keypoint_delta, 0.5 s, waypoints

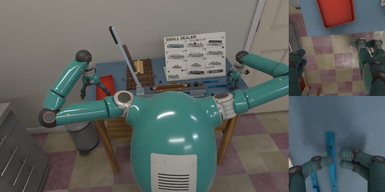R 501 813 980, -5 99 14, 5 14 -99, 10, tips 0 -15 129, 12 13 131, -12 13 131. L -311 652 767, 0 100 0, 100 0 -8, 126, tips 0 75 145, 12 -74 147, -12 -74 147. Base. Camera 826, -5 66 75, 100 8 0

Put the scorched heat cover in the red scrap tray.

R498468515501506474503498461t500497500i500504500m500504500 L500500500 B500500500
